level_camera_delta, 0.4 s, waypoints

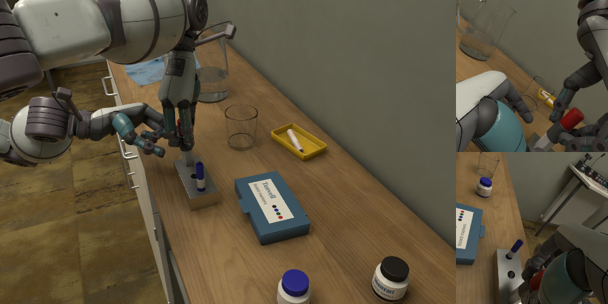R -99 442 685, 0 100 0, -21 0 -98, 15, tips 21 40 153, 34 73 155, 8 77 154. L -147 477 708, 82 38 -43, -46 0 -89, 27, tips 22 -25 153, 22 -91 154, 9 -54 93. Base. Camera 556, -1 58 81, 100 2 0

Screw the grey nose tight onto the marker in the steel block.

R500501501500591501485t503524492i497488496m500489496 L500500500500500500501t500500500i500500500m500500500 B500500500
